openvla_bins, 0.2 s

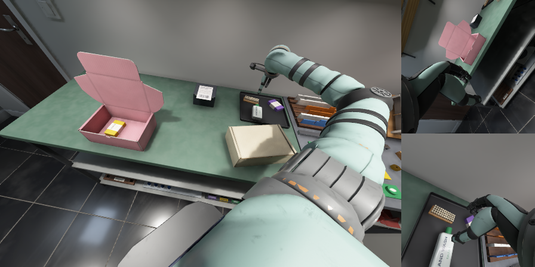R 317 -233 688, -8 61 79, 59 -61 52, 66, tips 13 0 105, 18 79 105, 3 78 105. L -498 226 210, -21 40 89, -33 83 -45, 43, tips 12 -11 104, 18 -67 105, 3 -67 105. Base. Head -36 47. Camera 513, 7 -60 -79

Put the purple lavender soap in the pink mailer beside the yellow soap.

160 127 133 126 146 151 208 128 128 128 128 128 128 128 128 128 128 128 128 128 128 128 138 128 128 128 128 128 128 128 128 128 128 128 128 128 128
